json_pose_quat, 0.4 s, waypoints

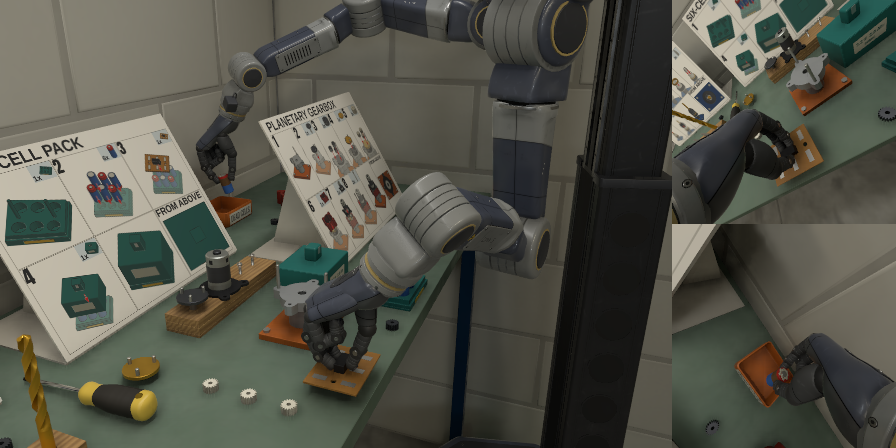R 657 -172 102, -20 -11 -97, 97 10 -21, 7, tips 15 32 124, 15 64 125, 6 45 62, -10 43 55, -22 42 50. L 306 405 37, 0 0 -100, -97 24 0, 9, tips 15 -35 124, 24 -59 125, 7 -59 125, -10 -43 56, -22 -42 51. Base. Camera 213 1012 439, 15 -93 -34, -99 -16 -1
{"right": {"position": [0.657, -0.172, 0.102], "rotation": [0.037, -0.662, -0.741, 0.107], "gripper": 0.007, "thumb": [0.015, 0.032, 0.124], "index": [0.015, 0.064, 0.125], "middle": [0.006, 0.045, 0.062], "ring": [-0.010, 0.043, 0.055], "little": [-0.022, 0.042, 0.050]}, "left": {"position": [0.306, 0.405, 0.037], "rotation": [0.001, -0.617, 0.787, 0.001], "gripper": 0.009, "thumb": [0.015, -0.035, 0.124], "index": [0.024, -0.059, 0.125], "middle": [0.007, -0.059, 0.125], "ring": [-0.010, -0.043, 0.056], "little": [-0.022, -0.042, 0.051]}, "base": [0.000, 0.000, 0.000]}

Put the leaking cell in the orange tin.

{"right": {"position": [0.657, -0.172, 0.091], "gripper": 0.000, "thumb": [0.016, 0.045, 0.120], "index": [0.017, 0.051, 0.121], "ring": [-0.010, 0.044, 0.055]}, "left": {"gripper": 0.000, "thumb": [0.018, -0.051, 0.119], "index": [0.023, -0.051, 0.122], "middle": [0.006, -0.053, 0.123], "little": [-0.021, -0.042, 0.050]}}
